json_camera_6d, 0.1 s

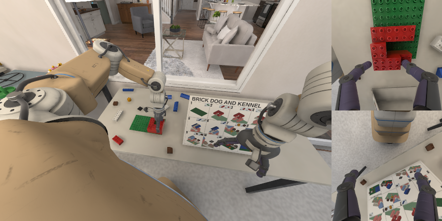R 247 164 384, 0 67 75, -74 -50 45, 126, tips 0 -74 146, 0 74 147. L -34 90 688, 1 66 75, 19 -74 65, 69, tips 0 43 145, 0 -43 146. Base. Head 42 48. Camera 640, 0 -67 -75
{"right": {"position": [0.247, 0.164, 0.384], "rotation": [-0.669, 0.554, -0.495, -0.743, -0.498, 0.447], "gripper": 0.126, "thumb": [0.000, -0.074, 0.146], "index": [0.000, 0.074, 0.147]}, "left": {"position": [-0.034, 0.090, 0.688], "rotation": [-0.982, -0.136, 0.129, 0.187, -0.736, 0.651], "gripper": 0.069, "thumb": [0.000, 0.043, 0.145], "index": [0.000, -0.043, 0.146]}, "base": [0.000, 0.000, 0.000], "head": [0.731, 0.839]}

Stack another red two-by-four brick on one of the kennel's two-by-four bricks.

{"right": {"position": [0.247, 0.164, 0.385], "rotation": [-0.669, 0.554, -0.496, -0.744, -0.498, 0.446], "gripper": 0.126, "thumb": [0.000, -0.074, 0.146], "index": [0.000, 0.074, 0.147]}, "left": {"position": [-0.038, 0.083, 0.679], "rotation": [-0.983, -0.132, 0.126, 0.183, -0.736, 0.652], "gripper": 0.078, "thumb": [0.000, 0.047, 0.145], "index": [0.000, -0.046, 0.146]}, "base": [0.000, 0.000, 0.001], "head": [0.729, 0.839]}
